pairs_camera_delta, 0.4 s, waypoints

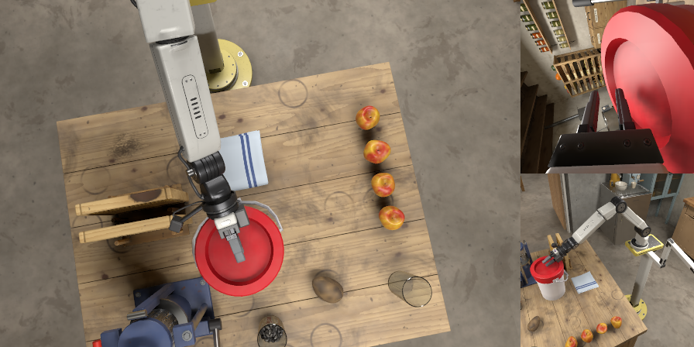R -43 157 765, 31 91 28, -13 -25 96, 24. Camera 1043, 0 -10 -99

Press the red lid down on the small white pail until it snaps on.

position x=-6 y=-18 z=-13 rotation rx=+1.8 ry=-0.7 rz=+0.0 grip=+7
